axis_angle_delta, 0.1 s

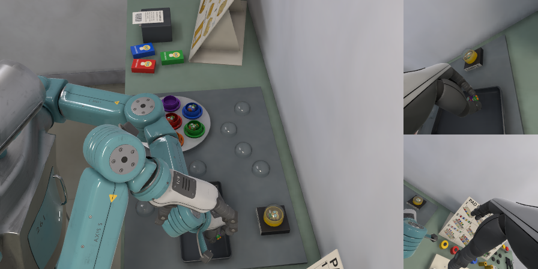R 541 -171 1231, 0 0 -100, 100 0 0, 96, tips 15 -12 123, 21 106 124, 4 106 125. L 583 -13 904, -4 4 -100, -72 -70 0, 6, tips 15 -31 124, 16 -60 125, 6 -43 71. Base. Camera 581 -563 1896, -5 66 -75, 100 7 0

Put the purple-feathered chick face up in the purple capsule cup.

right position: 0.0 0.0 0.0
left position: -0.9 2.6 2.0; rotation: -0.57 -0.54 -0.61 2.6; gripper: 0.0; thumb: 0.0 -0.4 0.0; index: 0.0 0.3 -0.1; middle: 0.0 0.0 0.0
base: 0.0 0.0 0.0
